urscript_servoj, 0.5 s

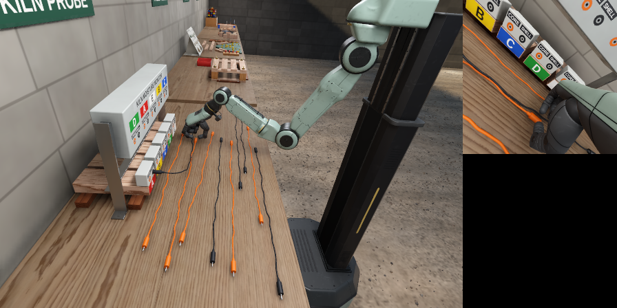R joints 17 21 99 4 -83 -18, 674 -155 14, 0 -13 -99, 100 0 0, 9, tips 22 36 129, 23 76 131, 8 52 89, -13 48 79. Torso joints 610. Base. Camera 535 939 622, -3 -85 -53, -100 0 6
servoj([0.2944, 0.3600, 1.7314, 0.0698, -1.4413, -0.3217])
rq_move(235)
set_thumb([0.022, 0.036, 0.129])
set_index([0.023, 0.076, 0.131])
set_middle([0.008, 0.052, 0.089])
set_ring([-0.013, 0.048, 0.079])
set_torso([0.610])
set_base([0.000, 0.000, 0.0000])

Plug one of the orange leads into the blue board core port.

servoj([0.3047, 0.3507, 1.7062, 0.0923, -1.4127, -0.3223])
rq_move(255)
set_thumb([0.022, 0.040, 0.129])
set_index([0.025, 0.067, 0.131])
set_ring([-0.013, 0.048, 0.080])
